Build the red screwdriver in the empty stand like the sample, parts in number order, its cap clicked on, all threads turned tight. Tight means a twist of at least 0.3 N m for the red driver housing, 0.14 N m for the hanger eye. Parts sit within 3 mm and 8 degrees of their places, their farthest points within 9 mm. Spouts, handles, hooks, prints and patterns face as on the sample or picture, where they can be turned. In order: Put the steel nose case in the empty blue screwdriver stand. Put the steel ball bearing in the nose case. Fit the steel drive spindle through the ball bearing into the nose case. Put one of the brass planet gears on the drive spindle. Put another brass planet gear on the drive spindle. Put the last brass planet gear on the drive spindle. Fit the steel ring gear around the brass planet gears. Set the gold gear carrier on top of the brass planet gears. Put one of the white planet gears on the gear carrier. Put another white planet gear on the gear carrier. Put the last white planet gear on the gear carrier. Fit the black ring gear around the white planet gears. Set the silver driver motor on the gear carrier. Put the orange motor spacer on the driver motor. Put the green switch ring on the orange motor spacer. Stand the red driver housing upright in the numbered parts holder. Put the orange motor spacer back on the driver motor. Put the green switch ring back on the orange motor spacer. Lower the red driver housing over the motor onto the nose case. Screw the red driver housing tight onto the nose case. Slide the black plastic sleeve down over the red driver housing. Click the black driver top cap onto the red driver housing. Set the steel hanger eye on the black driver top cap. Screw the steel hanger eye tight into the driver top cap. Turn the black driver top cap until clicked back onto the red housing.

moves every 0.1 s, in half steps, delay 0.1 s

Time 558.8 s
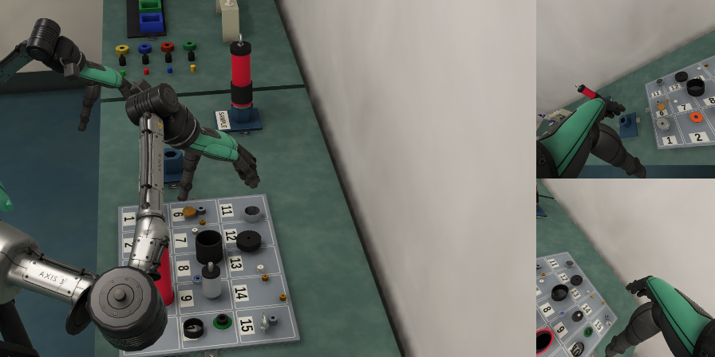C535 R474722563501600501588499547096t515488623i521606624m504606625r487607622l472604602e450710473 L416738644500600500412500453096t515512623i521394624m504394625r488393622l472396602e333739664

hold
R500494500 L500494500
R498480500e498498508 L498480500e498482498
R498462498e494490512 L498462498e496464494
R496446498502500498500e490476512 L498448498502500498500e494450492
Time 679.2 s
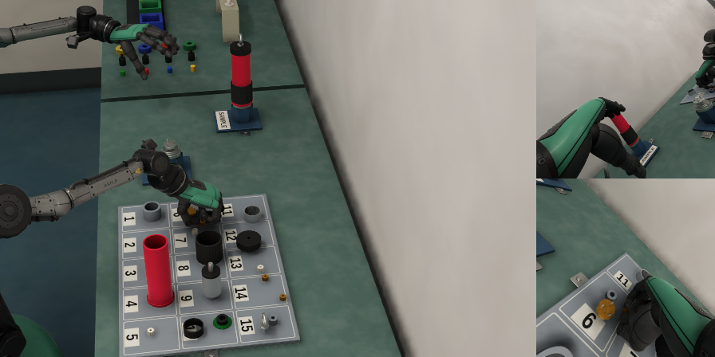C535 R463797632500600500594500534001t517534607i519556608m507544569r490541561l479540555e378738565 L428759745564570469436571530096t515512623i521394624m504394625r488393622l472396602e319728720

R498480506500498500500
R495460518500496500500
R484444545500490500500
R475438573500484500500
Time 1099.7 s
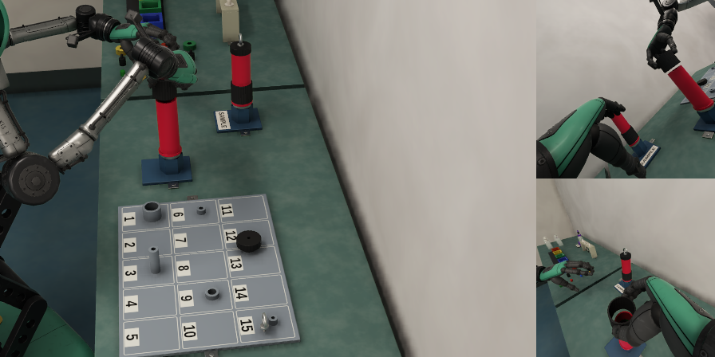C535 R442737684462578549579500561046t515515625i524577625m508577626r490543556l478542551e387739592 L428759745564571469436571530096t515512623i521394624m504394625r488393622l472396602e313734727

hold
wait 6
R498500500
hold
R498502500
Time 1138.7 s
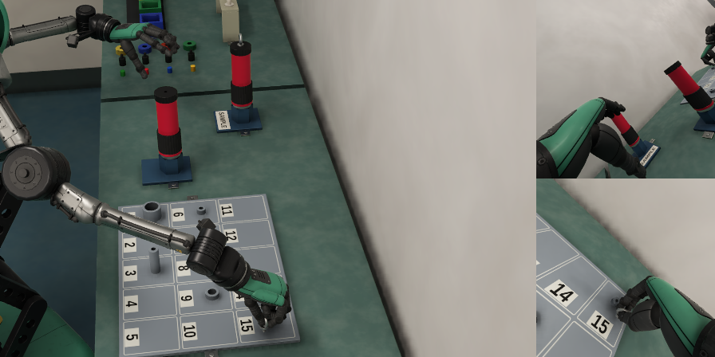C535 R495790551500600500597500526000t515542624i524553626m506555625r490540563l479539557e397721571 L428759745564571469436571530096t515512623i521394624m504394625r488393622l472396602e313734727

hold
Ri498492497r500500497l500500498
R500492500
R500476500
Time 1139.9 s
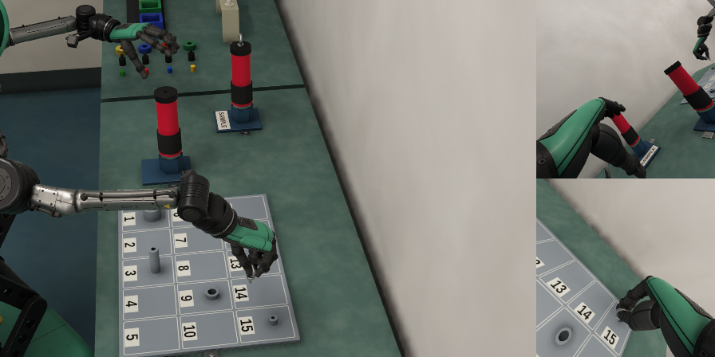C535 R489771568501600499594499533000t515543624i524551626m506554625r490541557l478542551e383725566 L428759745564571469436571530096t515512623i521394624m504394625r488393622l472396602e313734727

R460462602502486500500
R458464602502486500500
R458464600500486502500
R460464600500484502500
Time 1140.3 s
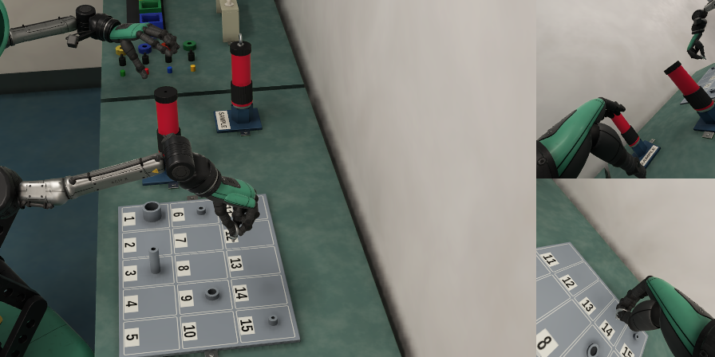C535 R480763588501600499591499542000t515542624i524551626m506554625r490543556l478542551e377728566 L428759745564571469436571530096t515512623i521394624m504394625r488393622l472396602e313734727

R460462600500484500500
R460462600502486500500
R460462600500486500500
R460462600500486500500
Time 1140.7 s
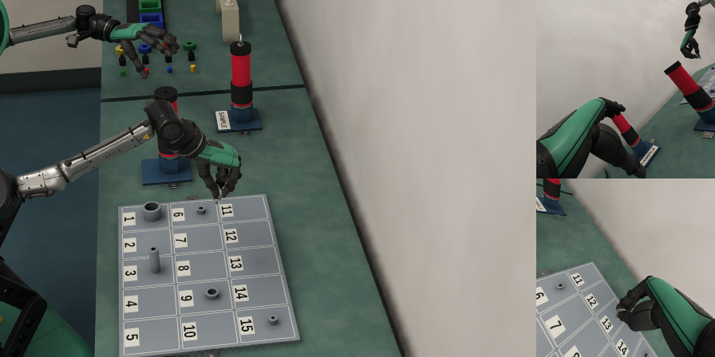C535 R472755609501600498586500551000t515542624i524551626m506554625r490543556l478542551e376729567 L428759745564571469436571530096t515512623i521394624m504394625r488393622l472396602e313734727

R460462598500486500500
R460462598500486502500
R460464598500486502500
R460462598500486500500
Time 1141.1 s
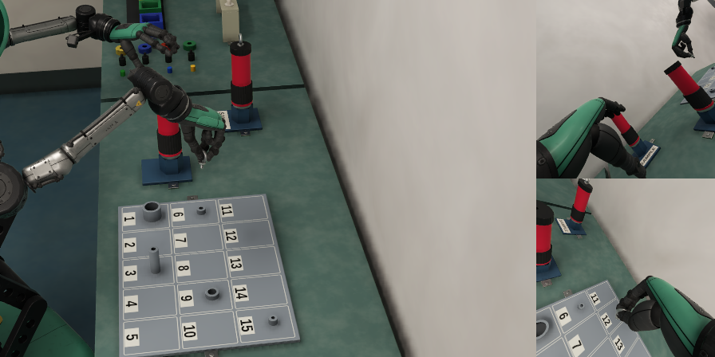C535 R464748629502600498580500560000t515542624i524551626m506554625r490543556l478542551e380729569 L428759745564571469436571530096t515512623i521394624m504394625r488393622l472396602e313734727

R460462598500486500500
R460462598500486500500
R460464598500486500500
R462462597500486500500
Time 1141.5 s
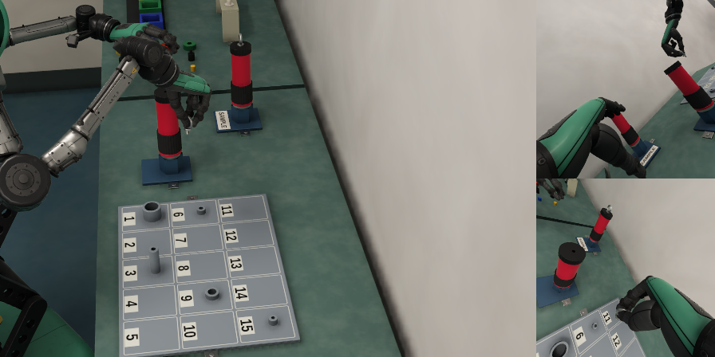C535 R456740649502600497574501567000t515542624i524551626m506554625r490543556l478542551e390728574 L428759745564571469436571530096t515512623i521394624m504394625r488393622l472396602e313734727

R462464597500486502500
R460466598502486502500
R460476598502486500500
R462486595500486500500
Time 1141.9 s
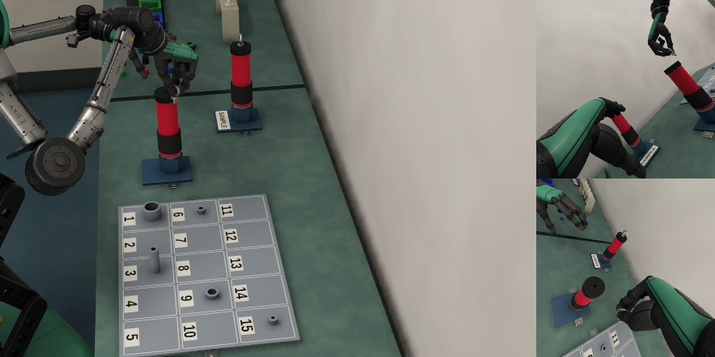C535 R448733669502600497567501574000t515542624i524551626m506554625r490543556l478542551e403727585 L428759745564571469436571530096t515512623i521394624m504394625r488393622l472396602e313734727

R469504577500488500500
R480520547
R491526518t503508498m499493497
hold
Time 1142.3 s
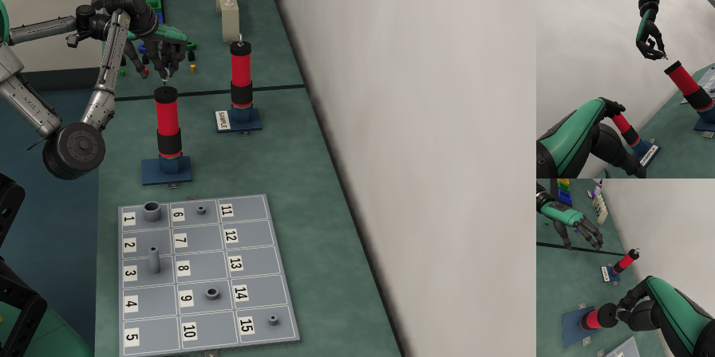C535 R441733685503600496561501579000t515542624i524551626m506554625r490543556l478542551e407727596 L428759745564571469436571530096t515512623i521394624m504394625r488393622l472396602e313734727

hold
hold
R500500500
hold
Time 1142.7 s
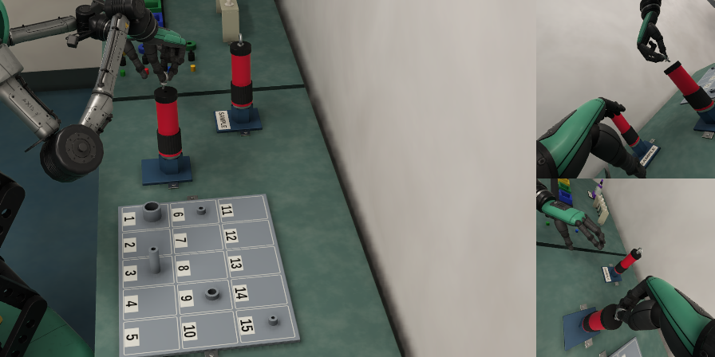C535 R441735686502600497561501579000t516542625i524551626m505553625r490543556l478542551e406728596 L428759745564571469436571530096t515512623i521394624m504394625r488393622l472396602e313734727

hold
hold
hold
R500500500504498500500
R500500498510498498500
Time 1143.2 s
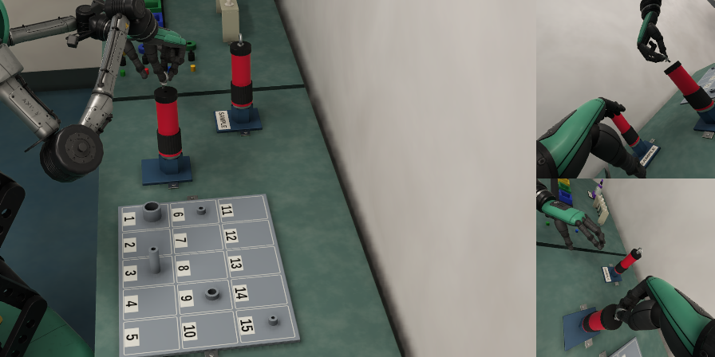C535 R441735686502600497561501579000t516542625i524551626m505553625r490543556l478542551e406728596 L428759745564571469436571530096t515512623i521394624m504394625r488393622l472396602e313734727

R502502498514500497500
R502502498514502497500t501509497m500495497
R502502498514500497500
R500502498514500495500
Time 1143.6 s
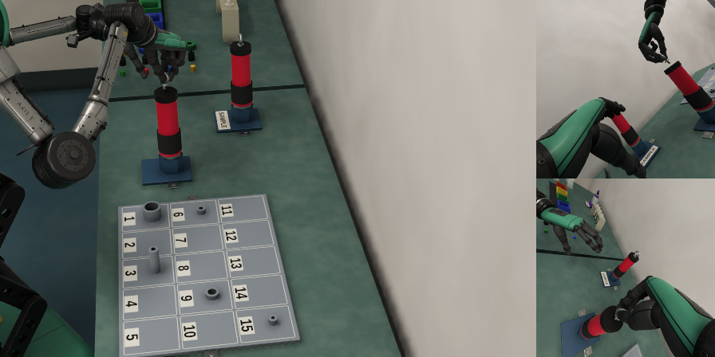C535 R441735686504600506561493579000t516542625i524551626m506553625r490543556l478542551e403729592 L428759745564571469436571530096t515512623i521394624m504394625r488393622l472396602e313734727

R500504498512500498500
R500506498510500498500
hold
hold
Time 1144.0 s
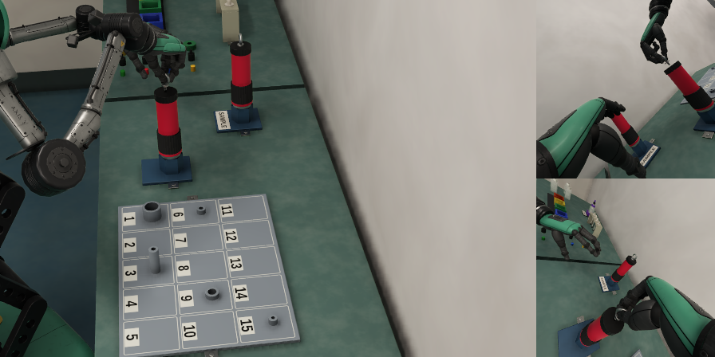C535 R442736685506599514560485578000t515542625i524551626m506553625r490543556l478542551e399731588 L428759745564571469436571530096t515512623i521394624m504394625r488393622l472396602e313734727

hold
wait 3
R500500498504500500500
R498502498506500500500
R498506498
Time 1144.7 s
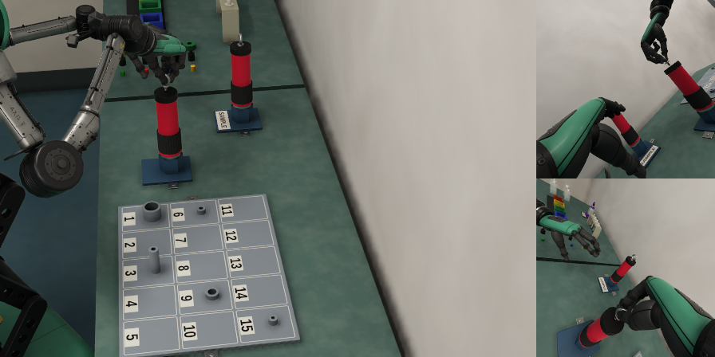C535 R442737685506599516560484578000t515542625i524551626m506553625r490543556l478542551e398731588 L428759745564571469436571530096t515512623i521394624m504394625r488393622l472396602e313734727

R500508498502500500500
R500506500
hold
R500500500
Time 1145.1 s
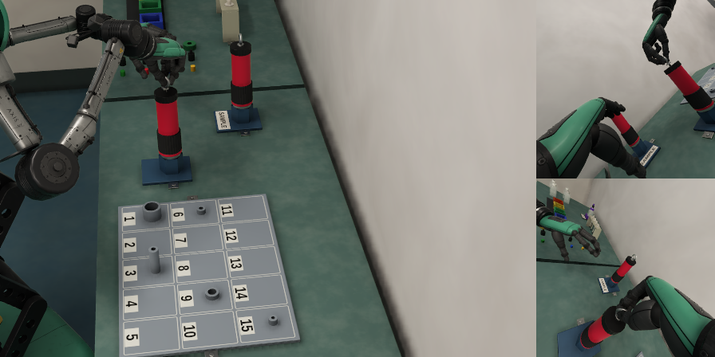C535 R442738685506598517560482578000t515542625i524551626m506553625r490543556l478542551e397732586 L428759745564571469436571530096t515512623i521394624m504394625r488393622l472396602e313734727

hold
Rt500509497i499494498
hold
hold
hold
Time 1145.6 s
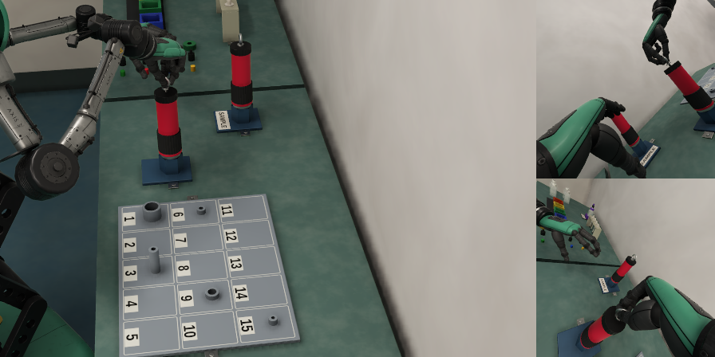C535 R442738685506598517560482578000t515542625i524551626m506553625r490543556l478542551e397732586 L428759745564571469436571530096t515512623i521394624m504394625r488393622l472396602e313734727

R498504500
R498506500
R500506500
hold
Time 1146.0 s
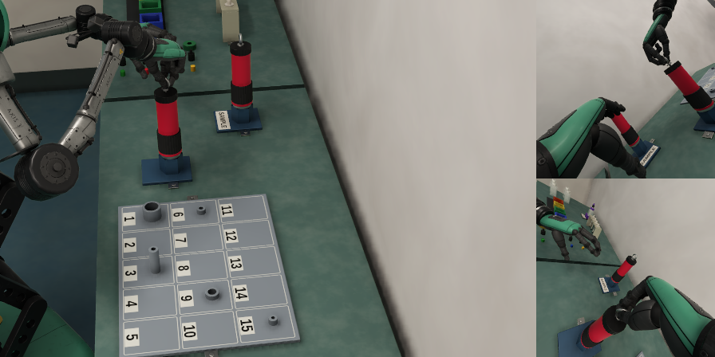C535 R442739685506598517560483578000t515542625i525550626m506553625r490543556l478542551e396732586 L428759745564571469436571530096t515512623i521394624m504394625r488393622l472396602e313734727

hold
R498502500500534500500
R498502500500566500500
R498502502500584500500
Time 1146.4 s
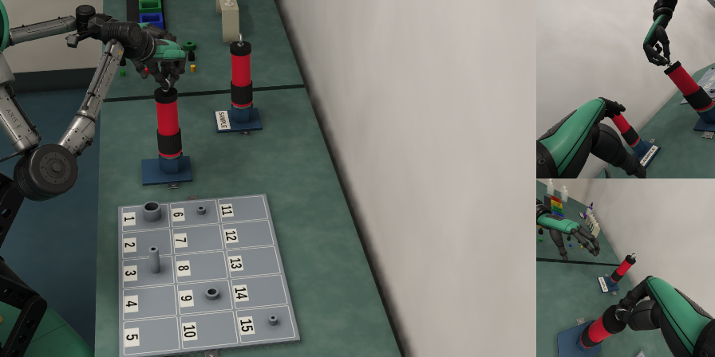C535 R442739685508598517566482573000t515542624i525550626m506554625r490543556l478542551e395733587 L428759745564571469436571530096t515512623i521394624m504394625r488393622l472396602e313734727

R500502502498586500500
R500502502498588498500
R500502502498588498500
R500502500498584500500
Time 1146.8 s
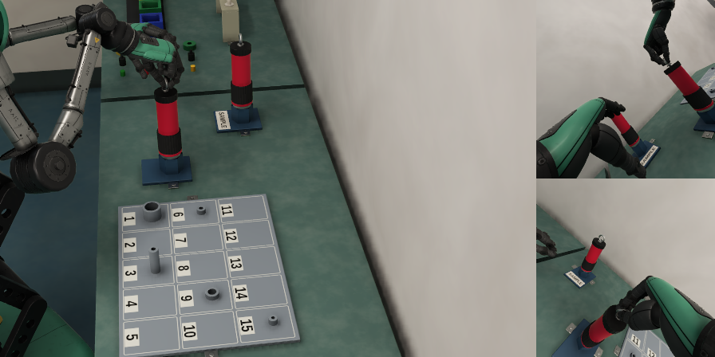C535 R442739685515598510596483524000t515542624i525550626m506554625r490543556l478542551e391740603 L428759745564571469436571530096t515512623i521394624m504394625r488393622l472396602e313734727

R500502500500578500500e482506599
R498500502500560500500
R498502502498538500500e478502555
R500502500498518500500
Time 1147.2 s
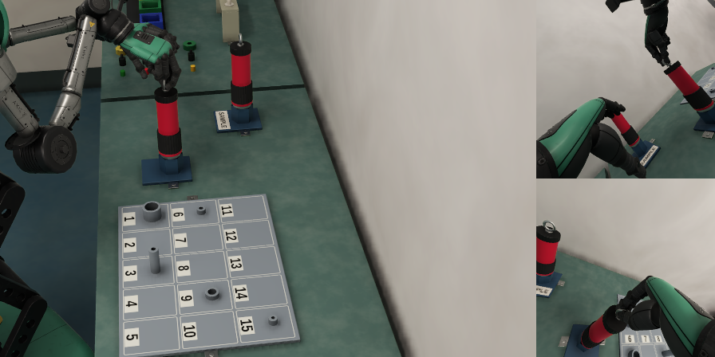C535 R441739685518598501595483473000t514542624i525550626m506554625r490543556l478542551e387741621 L428759745564571469436571530096t515512623i521394624m504394625r488393622l472396602e313734727

Rt502508497m500493496
hold
hold
Rt501504499i499497499m500497499
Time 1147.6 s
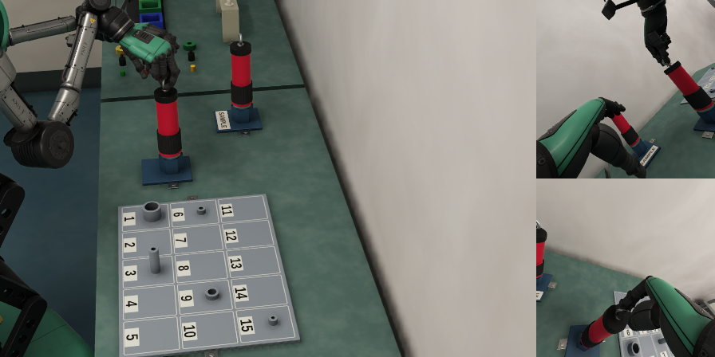C535 R441739685518598499592483465000t515542624i525550626m506554625r490543556l478542551e386741625 L428759745564571469436571530096t515512623i521394624m504394625r488393622l472396602e313734727

R500500500t500501500i500501500m499500500
Rt500499500m499501500
Rt500498500i500502500m500502500
Rt500497500i500502500m500502500
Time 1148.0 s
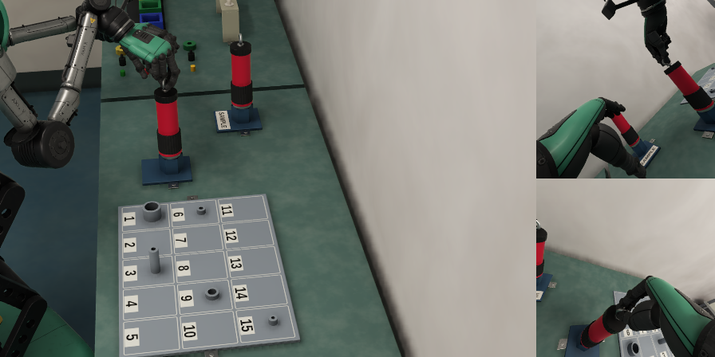C535 R441739685518598499592483466000t515542624i525552626m506555625r490543556l478542551e386741625 L428759745564571469436571530096t515512623i521394624m504394625r488393622l472396602e313734727

Rt500496500i500503500m500503500
Rt500490500i500511500m500508500r500498504l500499503
Rt501482500i500514500m500513500r500499503
Rt501479500i500517500m500516500r500498507l501498506
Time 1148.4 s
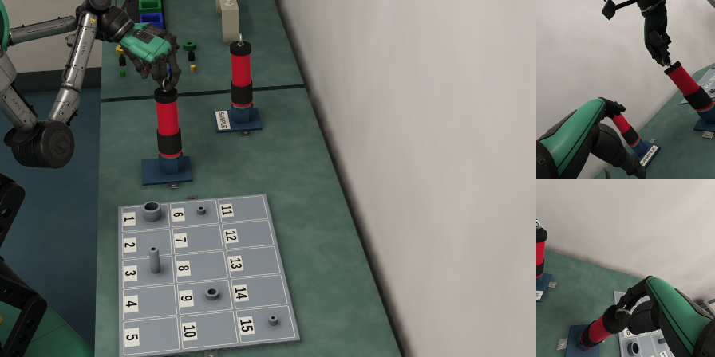C535 R441739685518598499592483466006t514537624i525556626m506559625r490542557l478541551e386741625 L428759745564571469436571530096t515512623i521394624m504394625r488393622l472396602e313734727

R500498500t500487500i499513500m500512500r500499505l500499503
Rt500495500m500505500r500500504
Rr500500502l500500502
Rr500500502
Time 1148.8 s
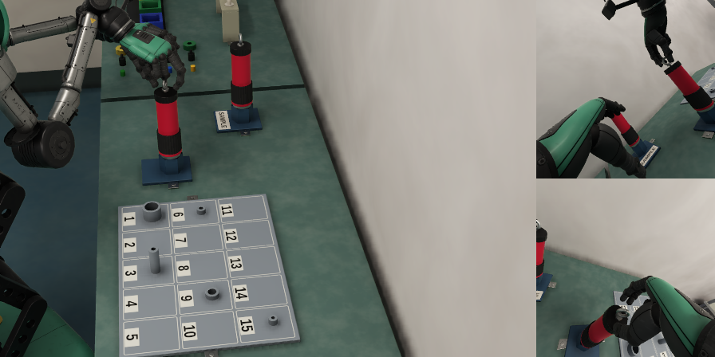C535 R441739685518598499592483466041t515519624i524574626m506575625r490541563l478540556e386741625 L428759745564571469436571530096t515512623i521394624m504394625r488393622l472396602e313734727

hold
R500500500500498500500l501500502
R500500500500494500500r500499501
R500498500500488502500
R500498502500480506500
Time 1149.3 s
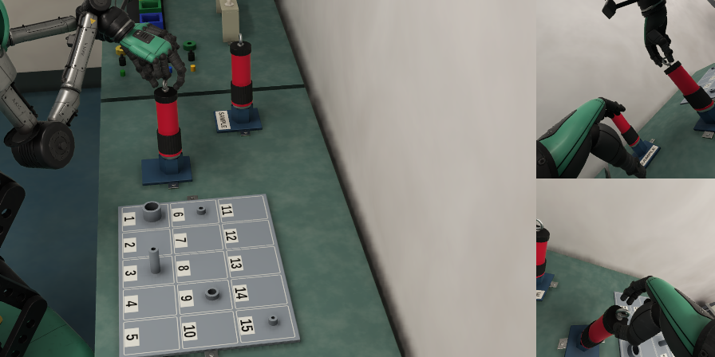C535 R442739685518598500593483468041t515519624i524575626m506575625r490540566l479539559e386741624 L428759745564571469436571530096t515512623i521394624m504394625r488393622l472396602e313734727

R500500502498470510500
R502500502498458510500
R500498502498448512500
R500498502496440512500
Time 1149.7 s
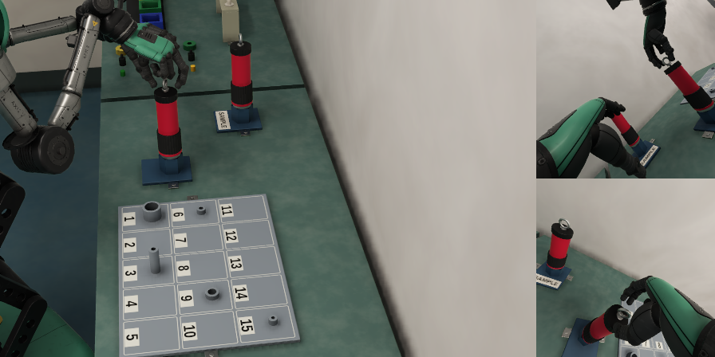C535 R442739685511599502599489492041t515519624i524575626m506575625r490540566l479539559e386742620 L428759745564571469436571530096t515512623i521394624m504394625r488393622l472396602e313734727

R498498502494430512500
R498500502494420510500
R498500500494410508500
R498500498496400506500
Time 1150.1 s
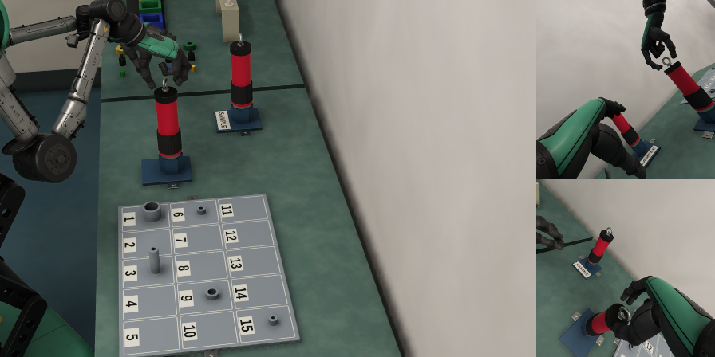C535 R441739686502600501590497542041t515519624i524575626m506575625r490540566l479539559e389741612 L428759745564571469436571530096t515512623i521394624m504394625r488393622l472396602e313734727

R496498498498394504500
R496500496500390502500
R498500496500390502500
R502500494500390502500e550468494
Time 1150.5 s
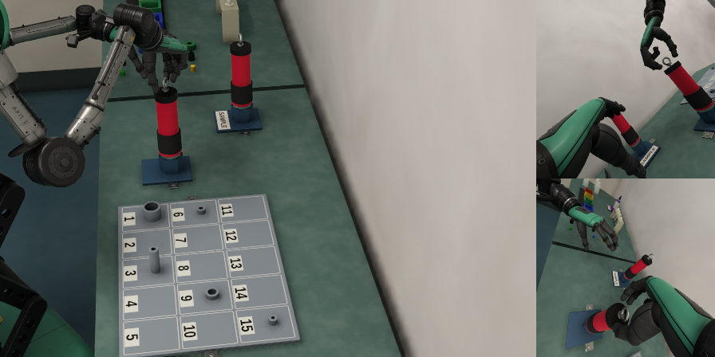C535 R440739685501600500537500593041t515519624i524575626m506575625r490540566l479539559e396737603 L428759745564571469436571530096t515512623i521394624m504394625r488393622l472396602e313734727

R502498494500392502500
R502500496502392502500
R502500496500390502500e567446526
R502500498500388502500e581424519
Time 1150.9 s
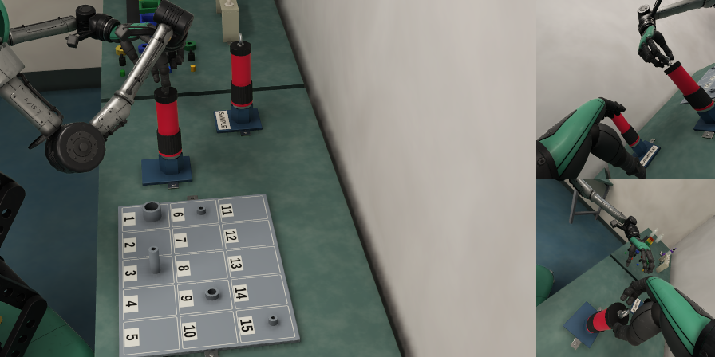C535 R440739685501600500462500592041t515519624i524575626m506575625r490540566l479539559e407730603 L428759745564571469436571530096t515512623i521394624m504394625r488393622l472396602e313734727

R504498496500396502500e579412517
R506500494500410502500e563420522
R504500496500430502500e543438524
R502502498500454502500e527458519
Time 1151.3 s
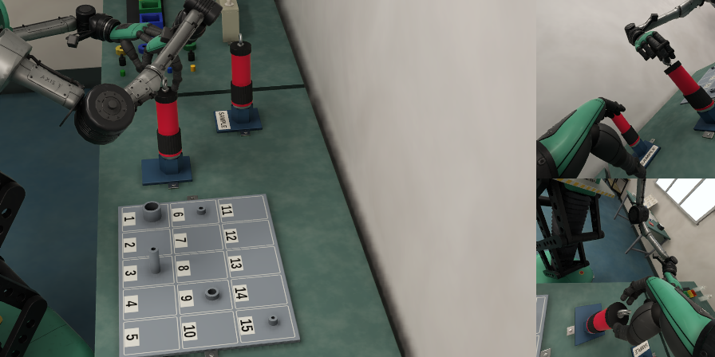C535 R441739684500600500411500546041t515519624i524575626m506575625r490540566l479539559e421714607 L428759745564571469436571530096t515512623i521394624m504394625r488393622l472396602e313734727

R502500500500476502500
R500498500500490500500
hold
hold
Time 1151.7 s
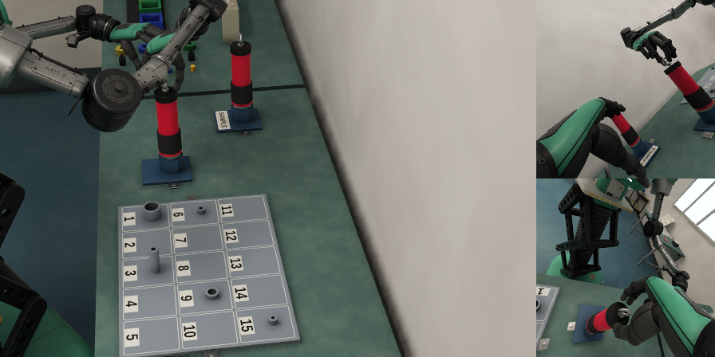C535 R441739684500600500405500531041t515519624i524575626m506575625r490540566l479539559e425708611 L428759745564571469436571530096t515512623i521394624m504394625r488393622l472396602e313734727

hold
R500500500
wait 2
Rt500505500i500493500m500494500e504494496
Rt500511500i500488500m500489500
Rt500511500i500486500m500488500e506490494
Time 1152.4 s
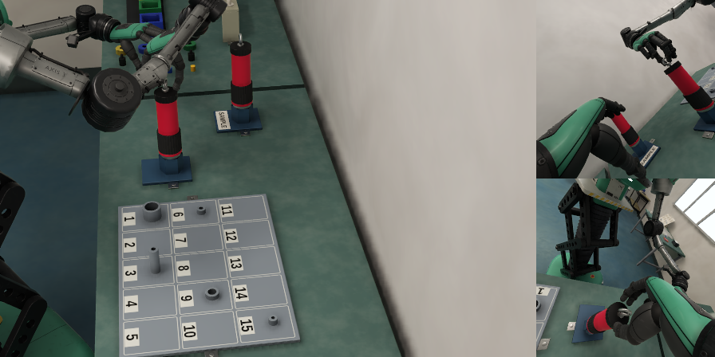C535 R441739684500600500405500531035t515521624i524571626m506571625r490540566l479539559e425708610 L428759745564571469436571530096t515512623i521394624m504394625r488393622l472396602e313734727

R498500500t500510500i500493499m500488499
Rt500509500i500493499m500494499
Rt500502500i500496500m500496500
Rt500503500
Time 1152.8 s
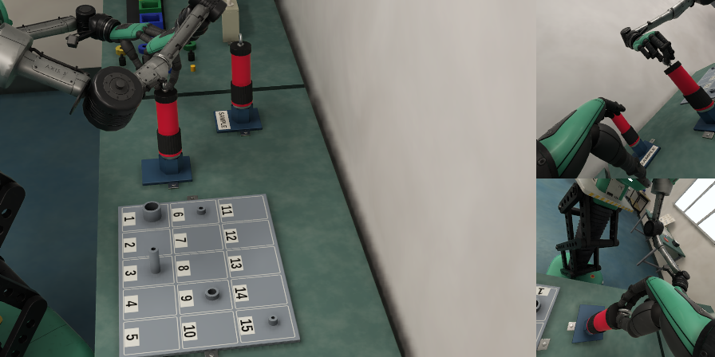C535 R441739684500600500405500531009t515534624i524559625m506559625r490540566l479539559e426707609 L428759745564571469436571530096t515512623i521394624m504394625r488393622l472396602e313734727

Rt500506498i499497499m500496499r500500499
Rt500501500i500499500m500499500r500501500
Rt500503499i500498499m500498499
Rt501508497i499495498m500496498r500500497l500500497
Rt500504499i499497499m500498499r500500497
